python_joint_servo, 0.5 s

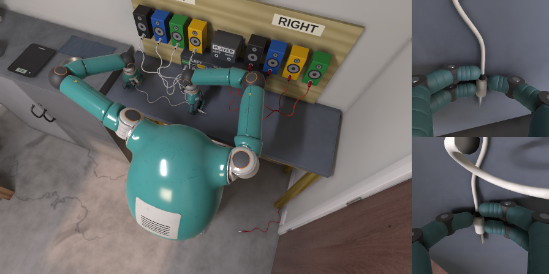R joints 128 22 -94 93 107 -82 106, 386 70 862, -4 -19 -98, 98 -20 0, 8, tips 0 -16 130, 12 7 130, -12 11 130. L joints 90 110 -80 121 87 -69 3, 409 460 861, 11 16 -98, -85 53 -1, 9, tips 0 16 130, 12 -8 130, -12 -12 130. Torso joints 405. Base. Camera -293 -224 1978, 43 16 -89, 36 -93 1
right.servo_j([2.230, 0.377, -1.637, 1.622, 1.859, -1.426, 1.847])
right.gripper.move(0.008)
right.move_thumb(0.000, -0.016, 0.130)
right.move_index(0.012, 0.007, 0.130)
right.move_middle(-0.012, 0.011, 0.130)
left.servo_j([1.574, 1.928, -1.399, 2.107, 1.511, -1.211, 0.054])
left.gripper.move(0.009)
left.move_thumb(0.000, 0.016, 0.130)
left.move_index(0.012, -0.008, 0.130)
left.move_middle(-0.012, -0.012, 0.130)
torso.move(0.405)
base.move(0.000, 0.000, 0.000)

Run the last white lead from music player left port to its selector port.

right.servo_j([2.229, 0.374, -1.638, 1.620, 1.860, -1.427, 1.846])
right.gripper.move(0.000)
right.move_thumb(0.000, -0.002, 0.122)
right.move_index(0.012, -0.003, 0.124)
right.move_middle(-0.012, 0.000, 0.125)
left.servo_j([1.573, 1.927, -1.402, 2.108, 1.509, -1.211, 0.054])
left.gripper.move(0.000)
left.move_thumb(0.000, 0.004, 0.124)
left.move_index(0.012, 0.001, 0.126)
left.move_middle(-0.012, -0.003, 0.126)
